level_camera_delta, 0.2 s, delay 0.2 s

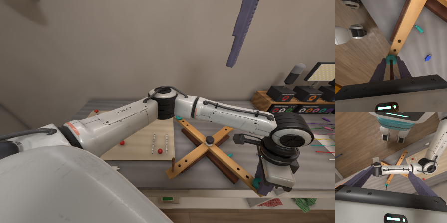R 170 54 166, 0 100 0, -81 0 58, 128. L 321 438 134, 23 97 -11, 40 1 92, 39. Base. Head 36 40. Camera 528, 0 64 76, 100 0 0

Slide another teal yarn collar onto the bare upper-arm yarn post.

R500500500 L500506500500500500490 B500500500
